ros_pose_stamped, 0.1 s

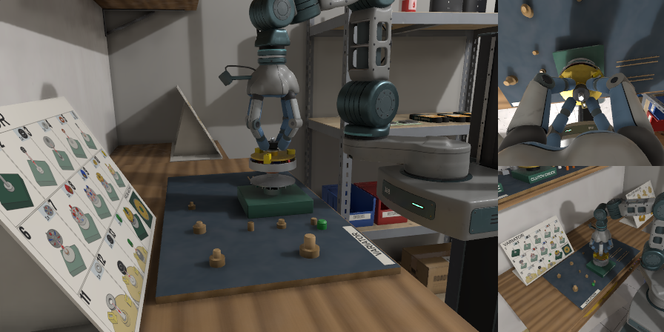R 461 -23 1018, 0 0 -100, -83 -56 0, 33, tips 0 -26 157, 26 0 157, 0 26 157, -26 0 157. Base. Camera 693 725 1154, -23 -94 -24, -97 24 -2
pose: {position: {x: 0.4605, y: -0.0231, z: 1.0183}, orientation: {x: 0.883, y: -0.469, z: 0.000, w: 0.000}}
gripper: {position: 0.0334}
thumb: {thumb_x: 0.0000, thumb_y: -0.0261, thumb_z: 0.1567}
index: {index_x: 0.0259, index_y: 0.0000, index_z: 0.1574}
middle: {middle_x: 0.0000, middle_y: 0.0263, middle_z: 0.1575}
ring: {ring_x: -0.0262, ring_y: 0.0000, ring_z: 0.1572}
base: {forward: 0.0000, left: 0.0000, turn_left: 0.000}

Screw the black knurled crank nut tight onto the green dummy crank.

pose: {position: {x: 0.4603, y: -0.0231, z: 1.0187}, orientation: {x: 0.884, y: -0.468, z: 0.000, w: 0.000}}
gripper: {position: 0.0359}
thumb: {thumb_x: 0.0000, thumb_y: -0.0266, thumb_z: 0.1567}
index: {index_x: 0.0286, index_y: 0.0000, index_z: 0.1574}
middle: {middle_x: 0.0000, middle_y: 0.0279, middle_z: 0.1575}
ring: {ring_x: -0.0269, ring_y: 0.0000, ring_z: 0.1571}
base: {forward: 0.0001, left: 0.0000, turn_left: 0.000}
